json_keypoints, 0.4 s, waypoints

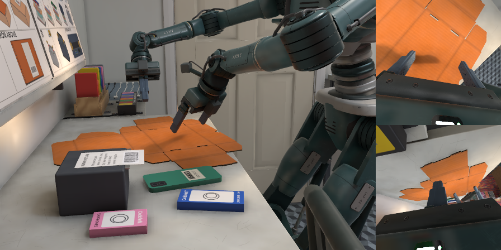R 537 -217 72, 0 61 -79, -100 -1 0, 0. L 434 7 36, 34 -49 -80, -82 -57 0, 100. Base. Camera 612 1005 302, -17 -95 -26, -98 18 -3
{"right": {"points": [536.9, -290.1, 167.7, 546.9, -217.1, 72.4, 526.9, -217.2, 72.3]}, "left": {"points": [393.8, 66.2, 132.4, 385.2, -26.9, 36.2, 483.5, 41.8, 35.7]}, "base": [0.0, 0.0, 0.000]}

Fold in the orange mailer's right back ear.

{"right": {"points": [538.5, -289.6, 167.1, 549.0, -217.0, 71.7, 528.7, -217.0, 71.6]}, "left": {"points": [393.0, 64.3, 131.1, 384.7, -29.1, 35.2, 483.0, 39.7, 34.7]}, "base": [-0.5, -0.2, 0.000]}
